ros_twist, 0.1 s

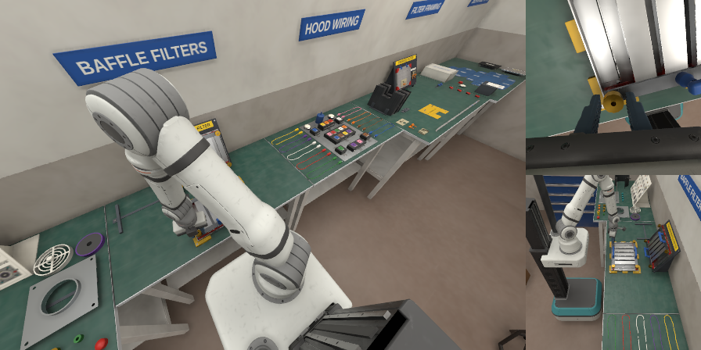R 372 174 53, 0 -1 -100, -21 -98 1, 33. Base. Camera -13 107 769, 53 -36 -77, -56 -83 0

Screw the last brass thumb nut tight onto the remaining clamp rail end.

twist: {linear: {x: 0.001, y: 0.000, z: 0.004}, angular: {x: 0.02, y: 0.04, z: 1.13}}
gripper: {position: 0.033}
cmd_vel: {linear: {x: 0.000, y: 0.000}, angular: {z: 0.00}}
